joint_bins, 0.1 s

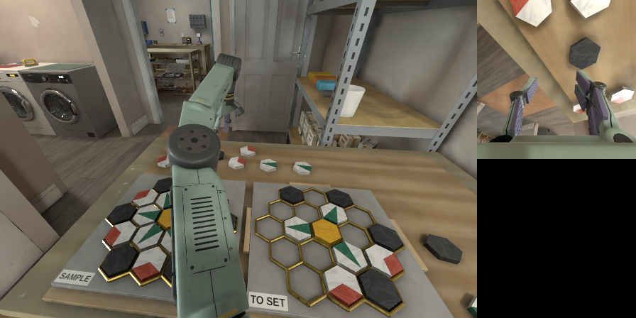R joints -31 110 93 35 88 100 114, 908 188 87, 11 20 -97, -89 46 0, 68. Torso joints 591. Base. Head 8 35. Camera 243 14 431, 81 12 -57, 15 -99 0

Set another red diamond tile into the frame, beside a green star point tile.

127 128 128 129 128 128 127 144 128 128 141 128 128 128
